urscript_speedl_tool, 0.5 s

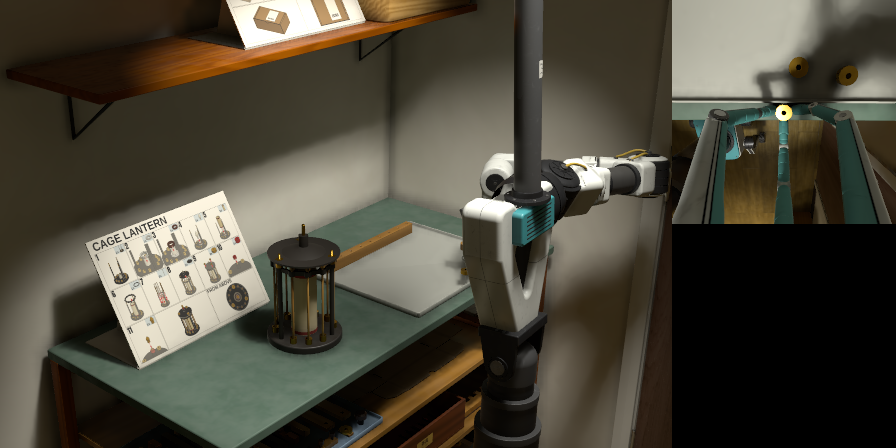R 383 1094 2237, -4 100 4, 94 3 34, 18, tips 0 -18 199, 16 9 199, -9 4 199. Base. Camera 1108, 0 38 92, 100 0 0

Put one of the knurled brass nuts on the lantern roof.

speedl(in_tool([-0.002, -0.023, -0.118, 0.00, -0.01, -0.10]), a=5)
rq_move(250)
set_thumb([0.000, 0.000, 0.000])
set_index([-0.004, -0.002, -0.002])
set_middle([0.003, -0.002, 0.000])
set_base([0.000, 0.000, 0.000])
